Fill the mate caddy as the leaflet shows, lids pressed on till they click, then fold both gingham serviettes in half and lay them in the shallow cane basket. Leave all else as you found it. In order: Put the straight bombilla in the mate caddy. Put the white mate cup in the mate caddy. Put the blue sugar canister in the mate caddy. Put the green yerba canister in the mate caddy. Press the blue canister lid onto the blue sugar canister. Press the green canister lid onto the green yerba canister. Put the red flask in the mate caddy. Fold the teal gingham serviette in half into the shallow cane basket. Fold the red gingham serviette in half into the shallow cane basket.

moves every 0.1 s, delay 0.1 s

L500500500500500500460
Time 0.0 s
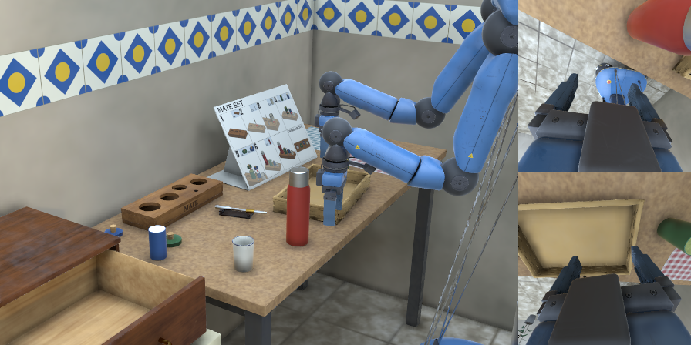C521 R554689774500600500530500595094e628648751 L544692654500600500530500595094e619657639

R498497504500500501500 L504500504500501501460
R495492510501501504500 L510501510501502502460
R491487518502503507500 L518503519502503504500
R488483526503503509500 L525504528502505506460
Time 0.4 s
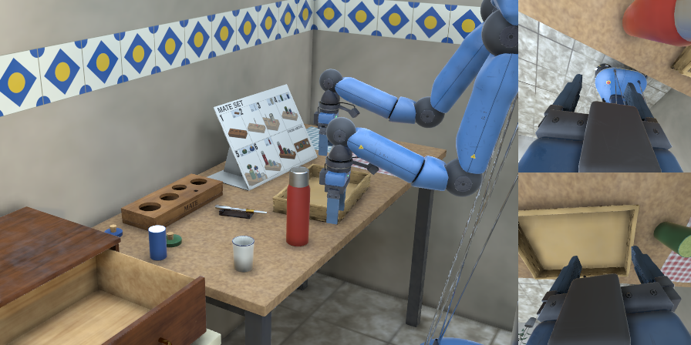C521 R551687779494600502532500595094e628648752 L548693658497600502532500595065e624658638

R488482526503503509500 L530504533503507507466
R491486520503503507500 L531505534503507507500
R494492512502501504500 L526504529503505506500
L518503521502504505500
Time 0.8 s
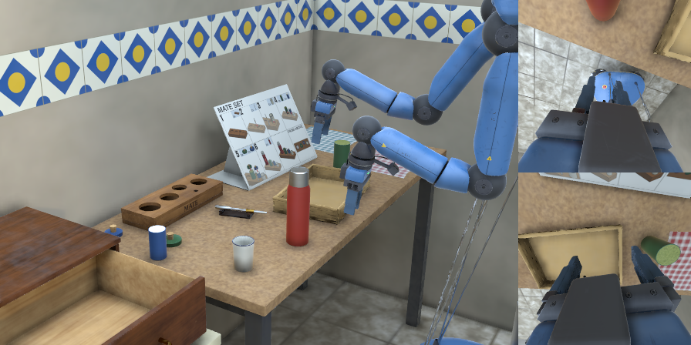C521 R547680788484599506535500594094e627647755 L561695672486599506541500591031e638659635

L510502511
R500500500 L504501504501501500500
L500500501501500500500
hold
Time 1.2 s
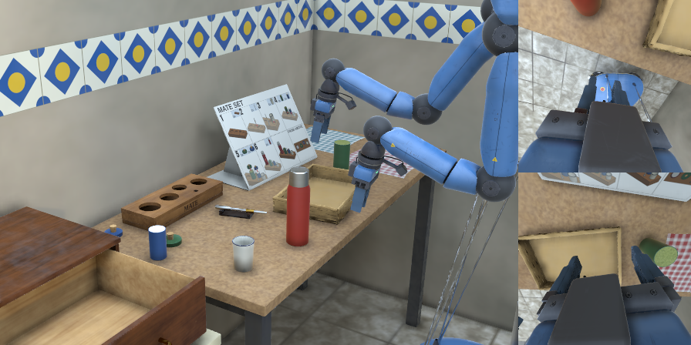C521 R547680788484599506535500594094e627647755 L564695675484599507543500590031e640659633

hold
B501501496
B504502486
B508504473
B512506460
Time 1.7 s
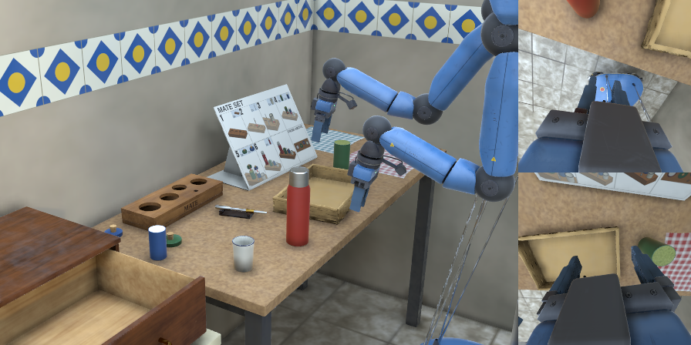C521 R548680790484598506537500593094e627647756 L563695677484598508545500589031e639659634

B516508449
B519509440
B521510434
B522510429
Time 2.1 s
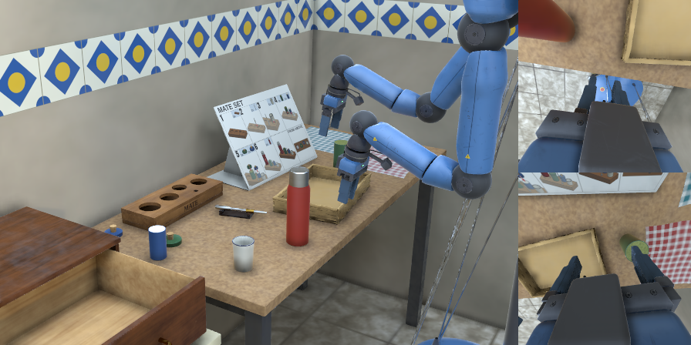C521 R561680809485599509553500585094e634647763 L555695696486598510560500580031e620659640

B522510427
B521510429
B520510433
B519509438
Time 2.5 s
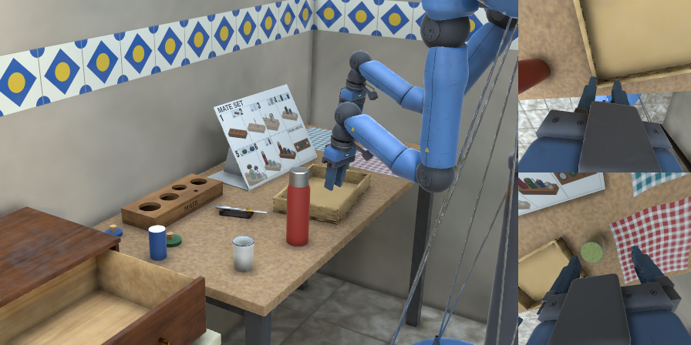C521 R579680828488599512568500573094e640647767 L551695717488598513574500567031e605659649

B516508447
B512507458
B509505470
B505502482
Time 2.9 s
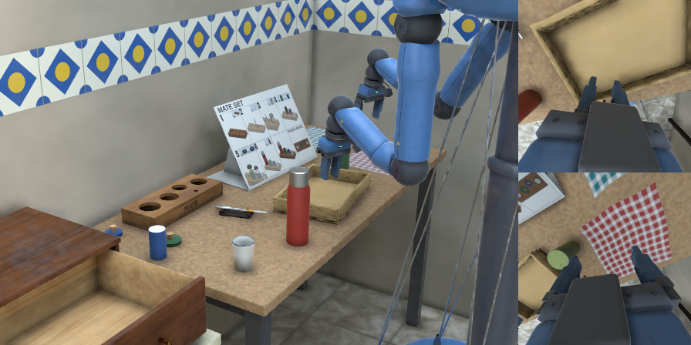C521 R598681841490599514580500560094e648647770 L551696737491599514585500552031e591659661

hold
hold
hold
hold
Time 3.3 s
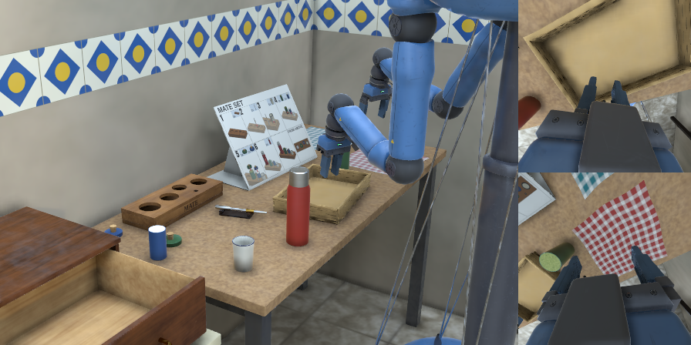C521 R601680842490599514581500558094e648647770 L551695739491598515586500551031e591659662

hold
hold
hold
hold
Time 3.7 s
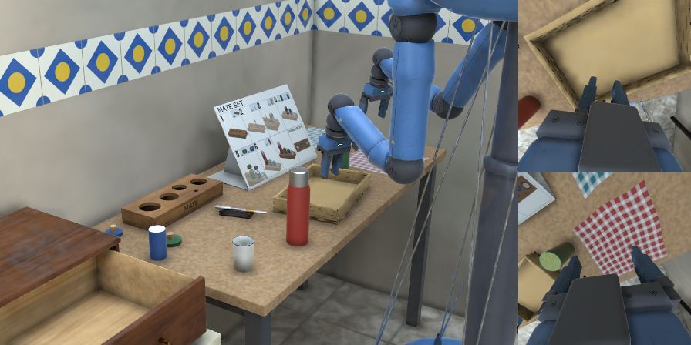C521 R600680842490599514581500558094e648647770 L551695739491598515586500551031e591659662

hold
L495499507499503500500
L488499515498507499500
L480499525496511499500
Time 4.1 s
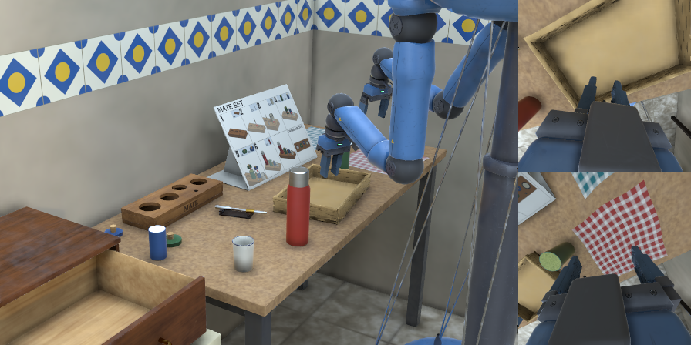C521 R601680842490598514581500558094e648647770 L550695741492599514588501548031e589659666

L474499532495515499500
L471498535495516499500
L471497535495517499500
L472497532495517499500
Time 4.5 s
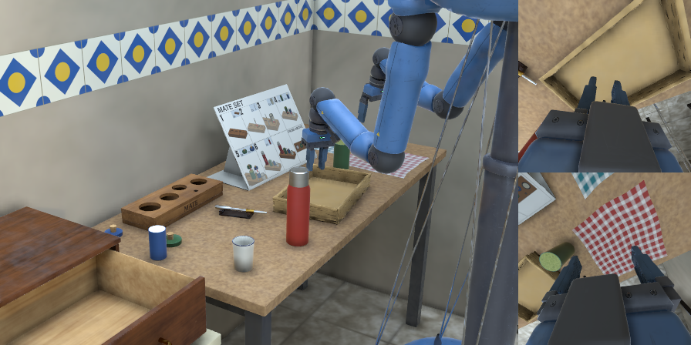C521 R600680842490599514581500558094e648647770 L540695754496600509595502530031e580657681

L473498527495517500500
L474498523494517501500
L475498519494517501500
L476499516495517502500
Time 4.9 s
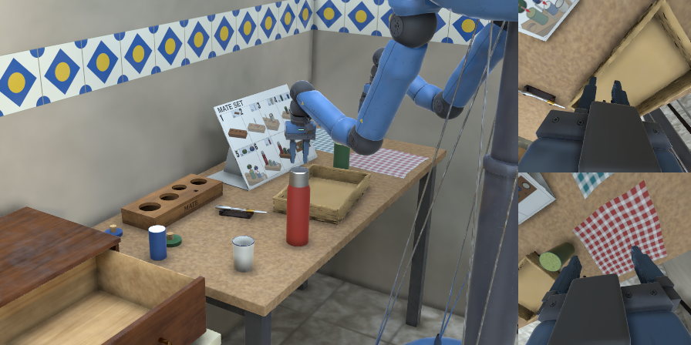C521 R600680842490599514581500558094e648647770 L528694767498600501600502503031e569650699

L478499513496516502500
L479499509495516502500
L479500507495517503500
L479500505495517503500
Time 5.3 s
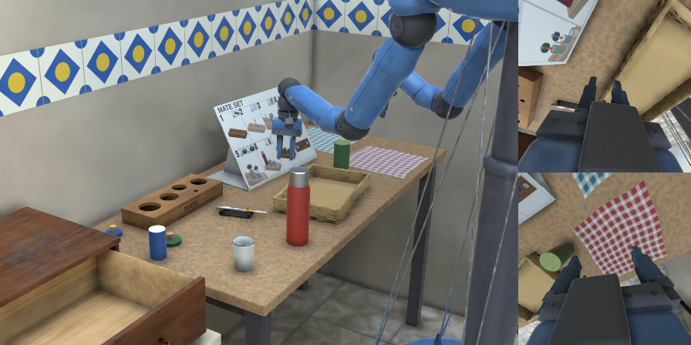C521 R600680842490599514581500558094e648647770 L517694773495600493597504477031e562643709

L480500504495517503500
L481500502495517503500
L481500500495517503500
L482500498496517504500
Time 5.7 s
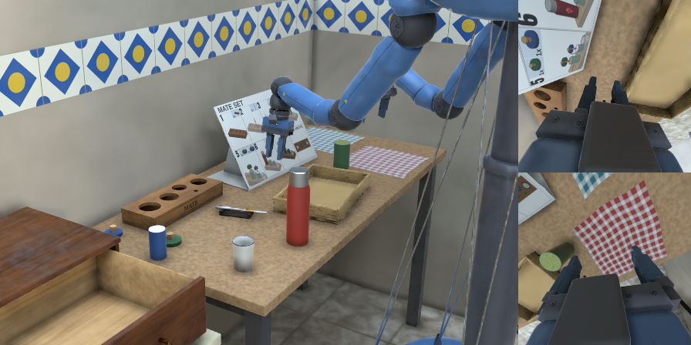C521 R600680842490599514581500558094e648647770 L508694774488599488587505452031e558638714

L483500497496517504500
L483501495495516504500
L483501493496516504500
L484502491496517504500
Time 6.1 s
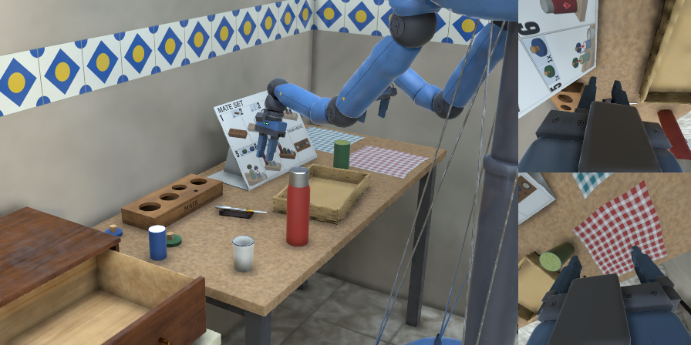C521 R600680842490599514581500558094e648647770 L500695773479597485572505430031e556637715

L485502489496517504500
L486502486496517505500
L486503484497517505500
L487504481497517505500
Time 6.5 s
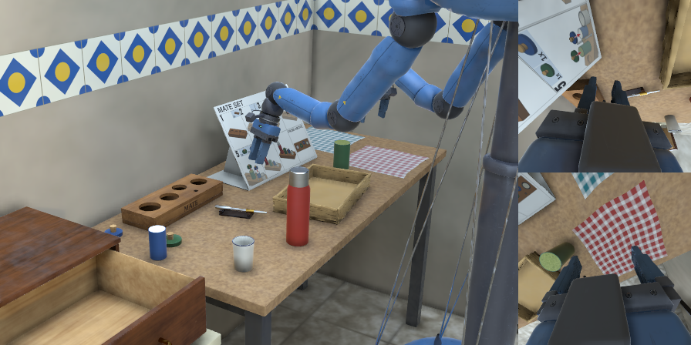C521 R600680842490599514581500558094e648647770 L492696768468594486547504412031e558641709

L488505479497517505500
L489506475497517505500
L491506470498516505500
L493507465499516506500
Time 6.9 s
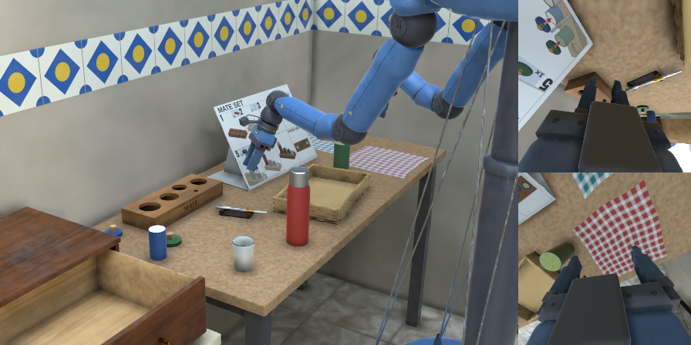C521 R600680842490599514581500558094e648647770 L487698759459591491525502403031e561647701

L494509462499517506500
L495509459499517506500
L495509458499517506500
L496509458499517506500
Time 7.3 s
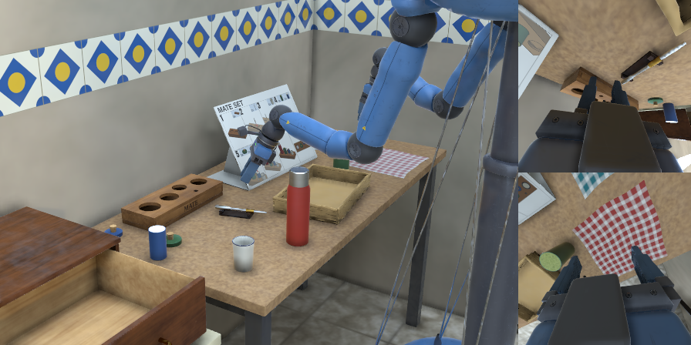C521 R600680842490599514581500558094e648647770 L484702742450587502499502400031e570655685

L497509460500515505500
L497507468500512504500
L498505479499508503500
L499502490499504502500
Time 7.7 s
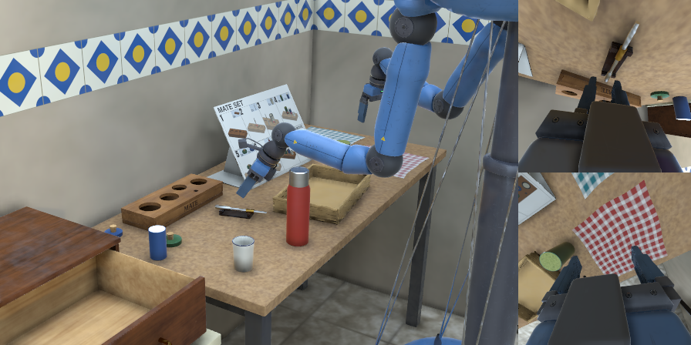C521 R600680842490599514581500558094e648647770 L483706724446583515475501403031e581659671

hold
L500500500
hold
L500501500
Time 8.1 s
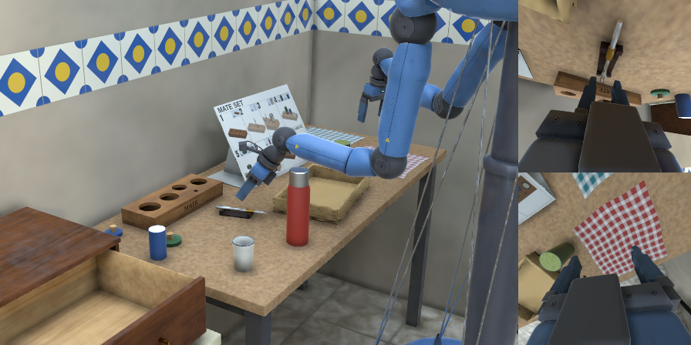C521 R600680842490599514581500558094e648647770 L482706723445582515473500404031e582659670

L499506500500501500500
L497512501
L497520501
L498526500
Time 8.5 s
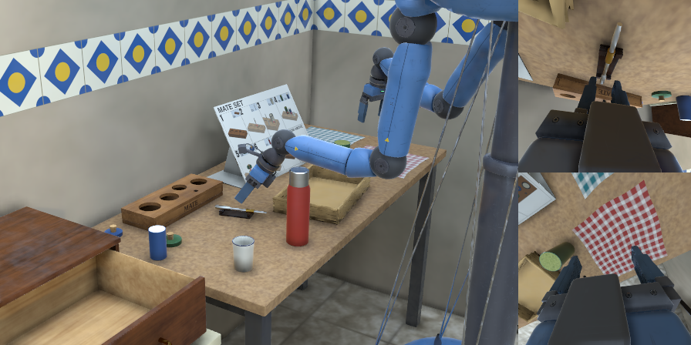C521 R600680842490599514581500558094e648647770 L481710723445582516472500404031e581658671

L499523500
L500515500
L500507500
hold
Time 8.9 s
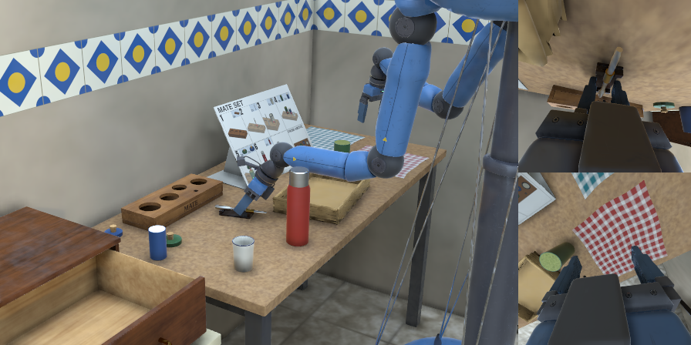C521 R600680842490599514581500558094e648647770 L481719723445582516472500404031e580658671

hold
hold
L500500500500500500470
hold
hold
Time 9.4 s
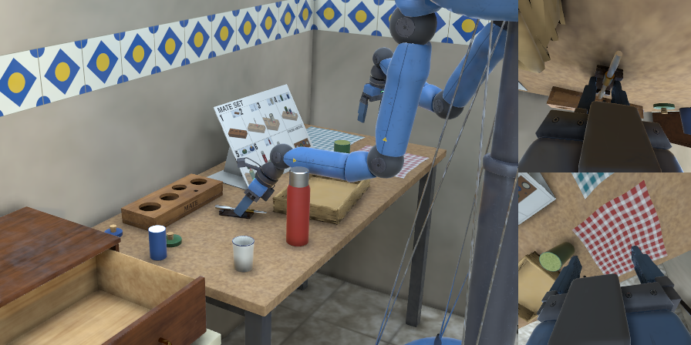C521 R600680842490599514581500558094e648647770 L481719723445582516472500404031e580658671

hold
hold
hold
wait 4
L500490499
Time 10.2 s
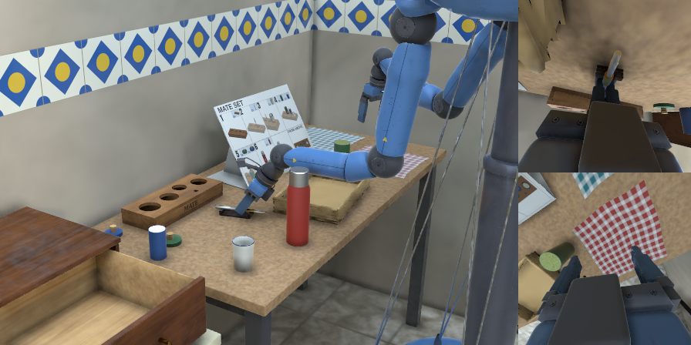C521 R600680842490599514581500558094e648647770 L481719723445582516472500404007e580658671

L500478499500499498500
L500466499500495494500
L500459499499490491500
L501460499499487489500
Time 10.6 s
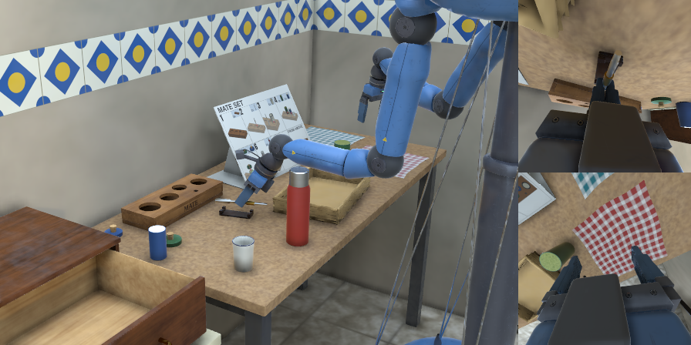C521 R600680842490599514581500558094e648647770 L481710723448584514475501403007e579658672

L500464500499486487500
L498470501501486487500
L496476501503486487500
L495482502505486488500
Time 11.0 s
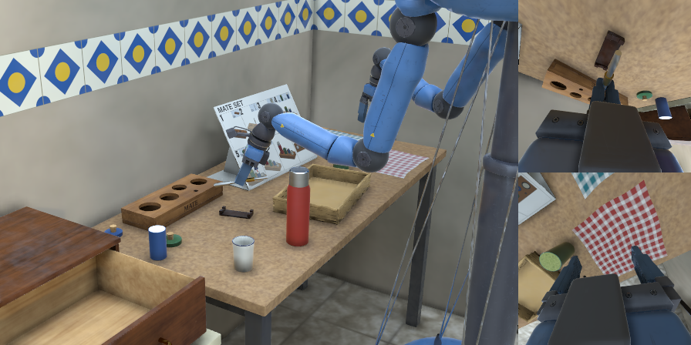C521 R600680842490599514581500558094e648647770 L481693723464593504499504400007e566655679

L494486503507486489500
L493490504508486490500
L492492504508486490500
L491494504508486491500
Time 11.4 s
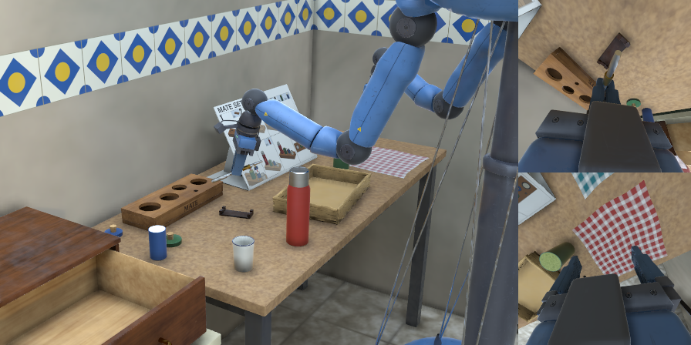C521 R600680842490599514581500558094e648647770 L478688724477597507519512402007e559652682

L490495504509487491500
L491497505509487491500
L490498505509486492500
L490498505510486492500
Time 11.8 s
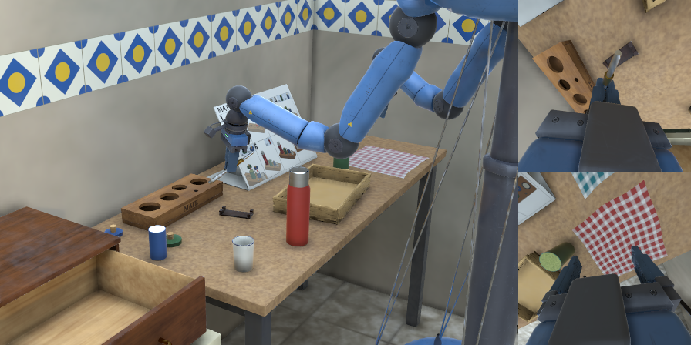C521 R600680842490599514581500558094e648647770 L474686726489598517541520411007e550648683

L490498505510487492500
L489499506510487492500
L489499506510486492500
L489499505510486492500
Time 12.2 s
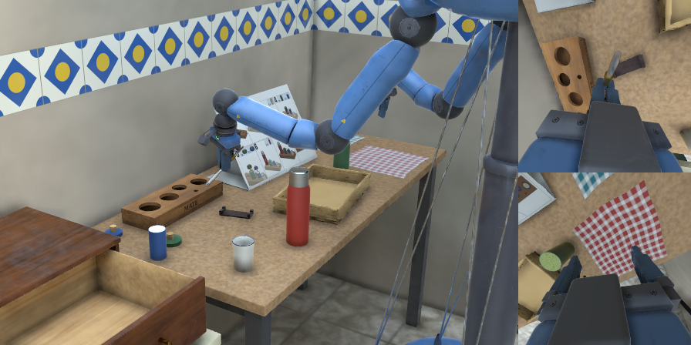C521 R600680842490599514581500558094e648647770 L469686729498595532564526428007e543645682

L489498505510487492500
L489498505510487492500
L489498506510486493500
L489498505510486492500
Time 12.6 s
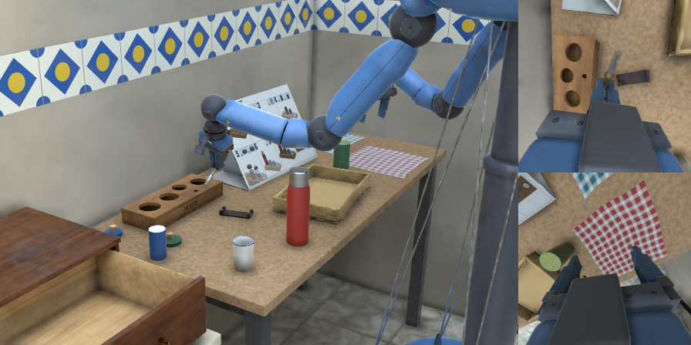C521 R600680842490599514581500558094e648647770 L464685731501590544579526444007e539642681

L488498505510487492500
L488498506510487492500
L488498505510486492500
L488498505510486492500
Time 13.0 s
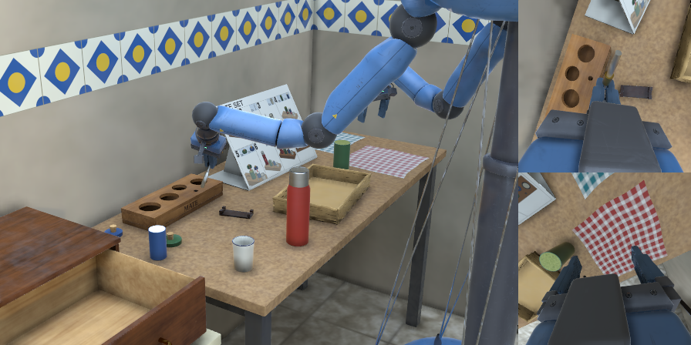C521 R600680842490599514581500558094e648647770 L459685734502582558592522466007e535640680

L488498505509486492500
L488498506509486493500
L488497506510486493500
L488497506511486493500
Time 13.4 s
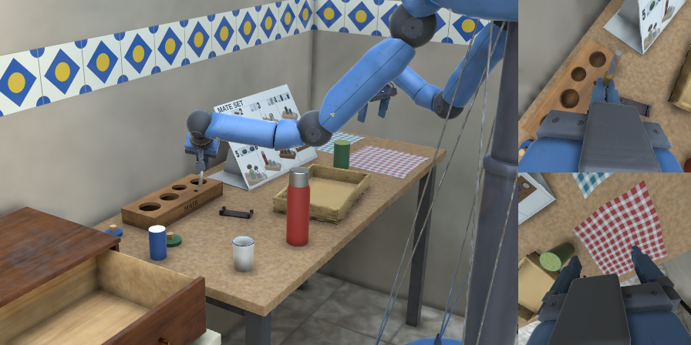C521 R600680842490599514581500558094e648647770 L453684736497573569599513490007e533639678

L488498507510486493500
L489499509509486494500
L491501511509487497500
L496510510506490499500
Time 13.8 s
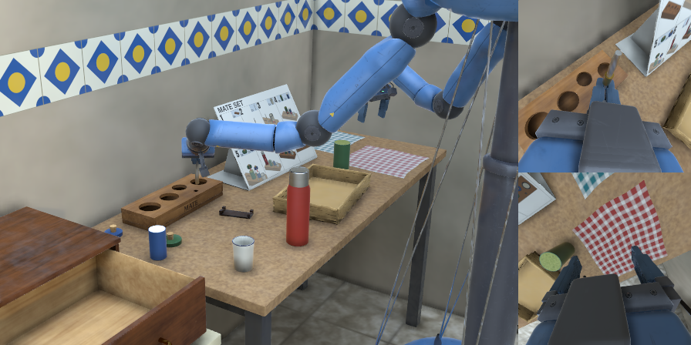C521 R600680842490599514581500558094e648647770 L448683741487561579599501515007e533639678

L499516506503494500500
L500511502
L500504500
hold
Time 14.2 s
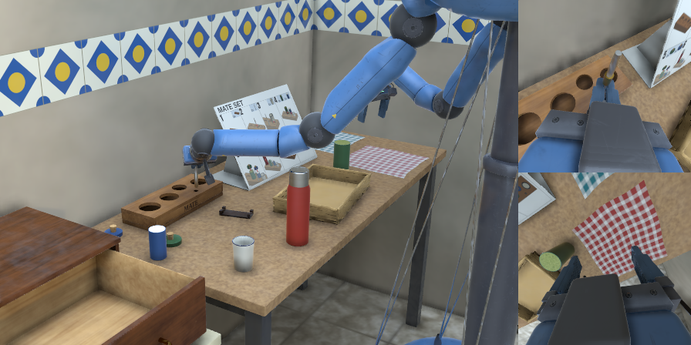C521 R600680842490599514581500558094e648647770 L447688743481557580597500523007e534640678

hold
hold
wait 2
L500501501
L500503501
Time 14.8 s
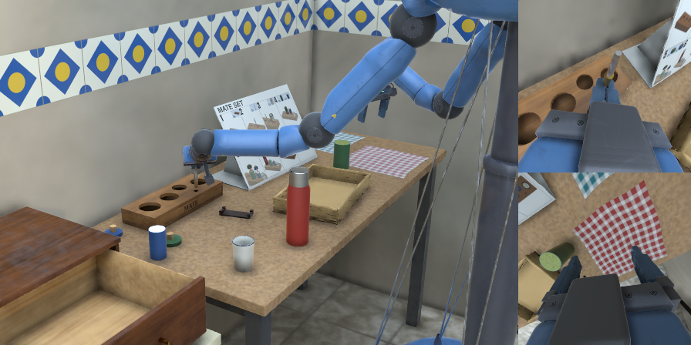C521 R600680842490599514581500558094e648647770 L447688743481557580597500523007e534640678

L500504500
L500504500
L500505500
L500505500
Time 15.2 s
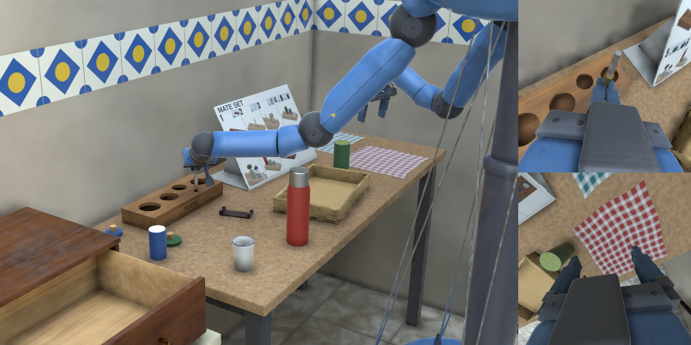C521 R600680842490599514581500558094e648647770 L447690743481557580597500523007e534639678

L500505500
L500505500
L500504500
L500505499
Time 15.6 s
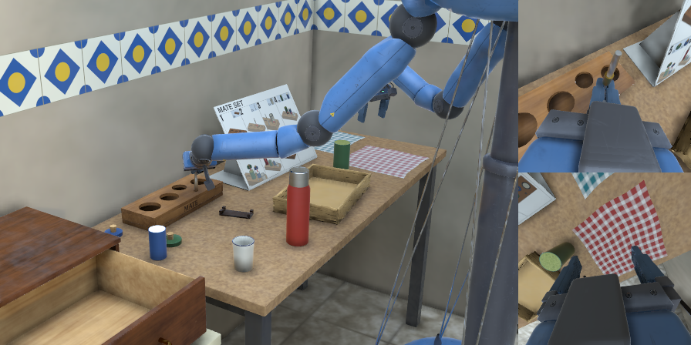C521 R600680842490599514581500558094e648647770 L447693743481557580597500523007e533638679

L500505499
L500505500
L501505500
L501505500
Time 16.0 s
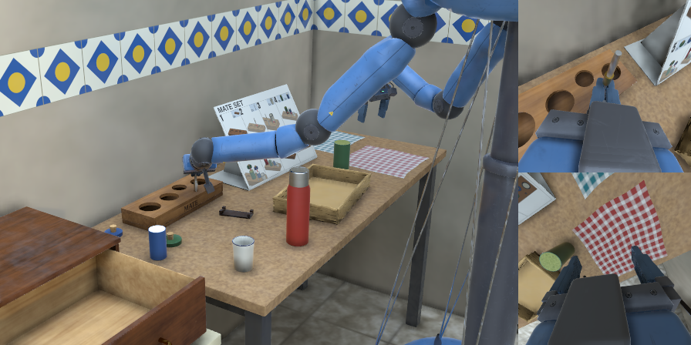C521 R600680842490599514581500558094e648647770 L447695743481557580597500523007e532637679

L500505500
L500505500
L500505500
L500505500
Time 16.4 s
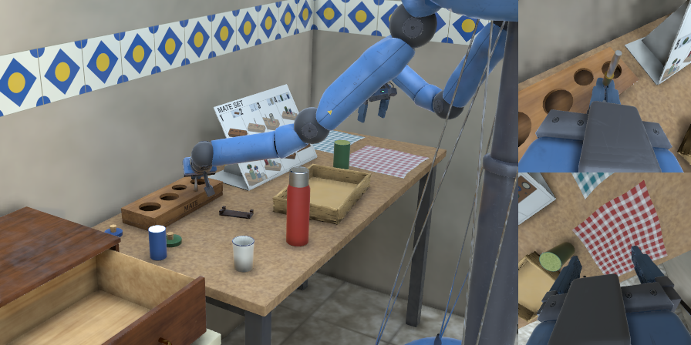C521 R600680842490599514581500558094e648647770 L447698743481557580597500523007e531636679

L500505500
L500504499
hold
hold
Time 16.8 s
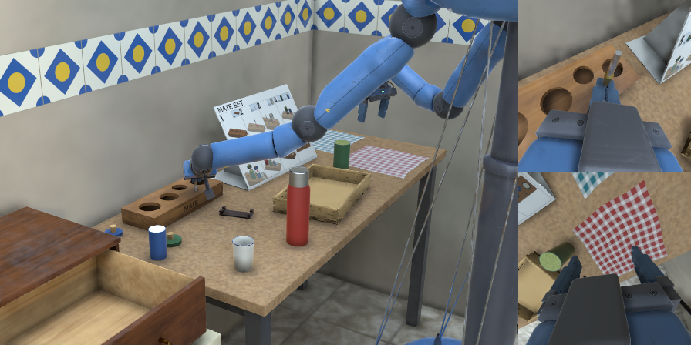C521 R600680842490599514581500558094e648647770 L447700743481557580597500523007e529635679

L501500500500500501540
L501500500500500501540
L500500500500500500540
L500500500500500499540
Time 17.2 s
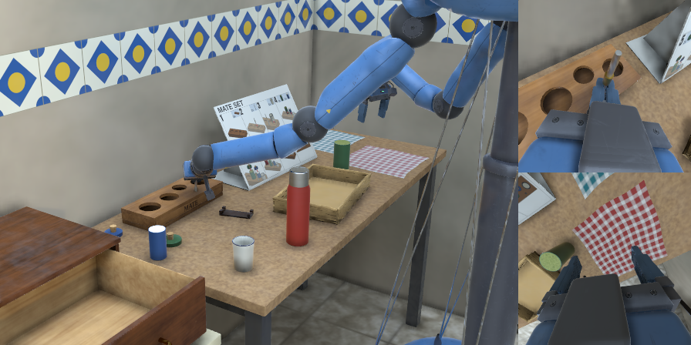C521 R600680842490599514581500558094e648647770 L447700743481557580597501523007e530636679

L500500500500500500540
L500500500500500500540
L501499500500500500534
L501499500
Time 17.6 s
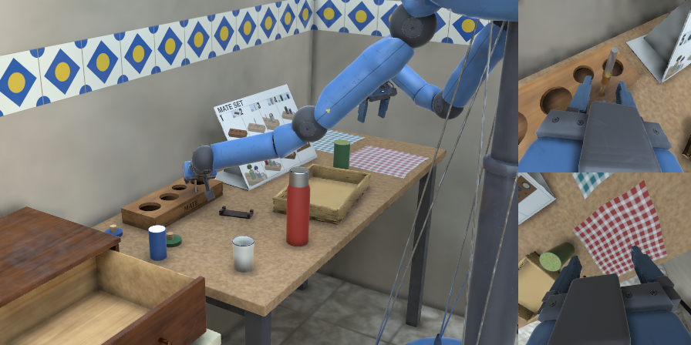C521 R600680842490599514581500558094e648647770 L447700743481557580597501523047e530635679

hold
hold
hold
hold
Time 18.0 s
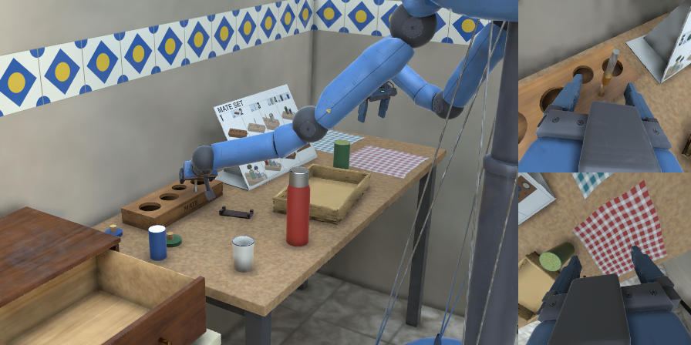C521 R600680842490599514581500558094e648647770 L447700743481557580597501523080e530636679

hold
hold
L500499499
L501497493
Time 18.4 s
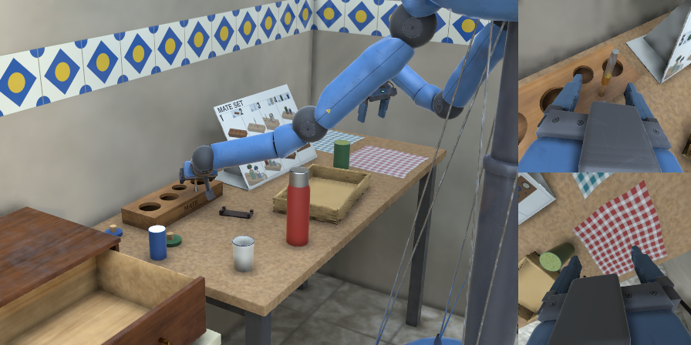C521 R600680842490599514581500558094e648647770 L447700743481557580597501523080e530636679

L503495483499500500500
L501496469496498499500
L498499457492496497500
L496502450490495496500
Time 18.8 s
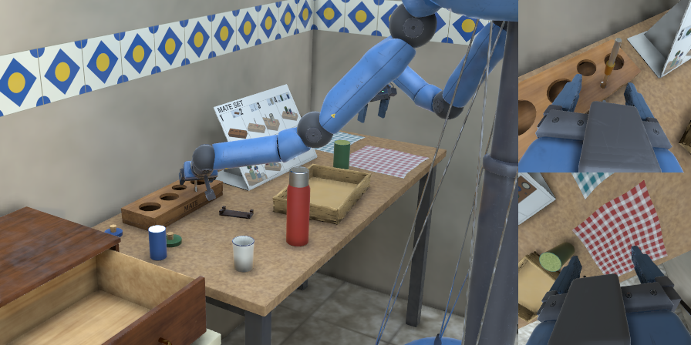C521 R600681842490599514581500558094e648647770 L447699735480559578597501524080e534640676

L495505447488494496500
L499504447487493495500
L504501447488491495500
L509499447489490495500
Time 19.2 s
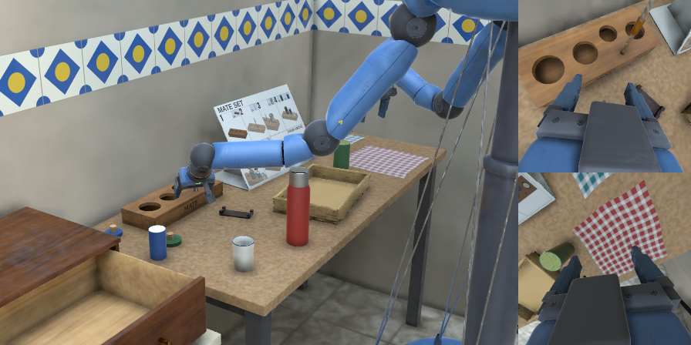C521 R600680842490599514581500558094e648647770 L446700712478573564594500533080e537643669

L514496448490488494500
L517494449490487494500
L520493451491487494500
L523492453492486494500
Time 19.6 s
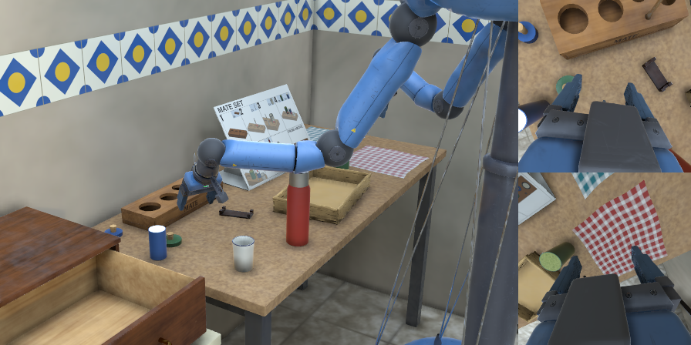C521 R600680842490599514581500558094e648647770 L451699689474584547587499550080e546648664

L525493454492486494500
L527495454492486494500
L529496455493486494500
L532497457494485494500
